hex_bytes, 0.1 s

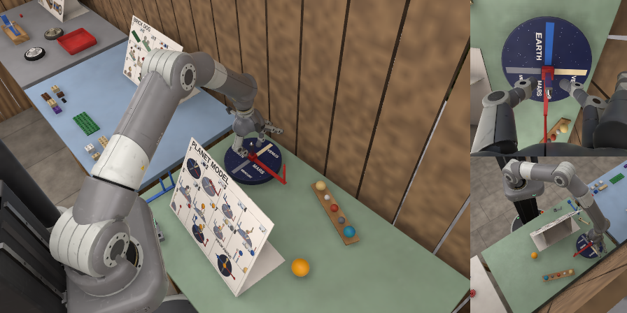R -32 1031 953, 7 100 -1, 76 -4 65, 42, tips 0 -33 175, 30 124 157, 0 32 178, -30 124 158. Base. Camera 1881, -7 75 66, 100 9 0

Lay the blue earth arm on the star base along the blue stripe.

7F87FB75E800800800B9D800800800800800800800800800800800800800800800
